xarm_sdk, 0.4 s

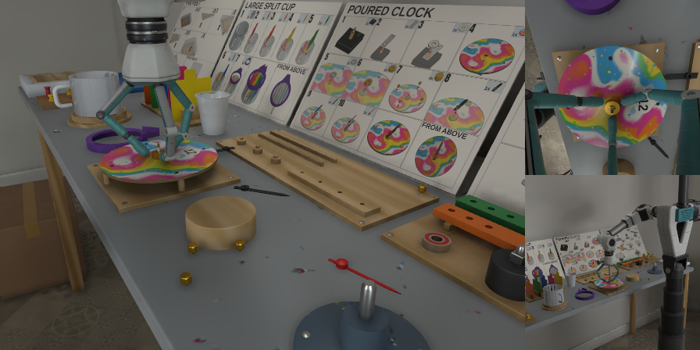R 421 119 15, 0 0 -100, 80 -60 0, 32, tips 0 -23 167, 20 11 167, -19 11 167. Camera 178 -519 284, 53 75 -39, 82 -58 0
arm.set_servo_cartesian([421.0, 119.4, 14.7, 179.9, -0.1, 53.1])
arm.set_gripper_position(158)
arm.move_thumb(0.0, -22.8, 167.0)
arm.move_index(19.7, 11.0, 167.2)
arm.move_middle(-19.5, 11.3, 167.0)

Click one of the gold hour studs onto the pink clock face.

arm.set_servo_cartesian([420.7, 118.0, 20.7, 179.7, -0.9, 52.7])
arm.set_gripper_position(160)
arm.move_thumb(0.0, -23.4, 167.0)
arm.move_index(20.0, 10.9, 167.1)
arm.move_middle(-19.4, 11.1, 167.0)
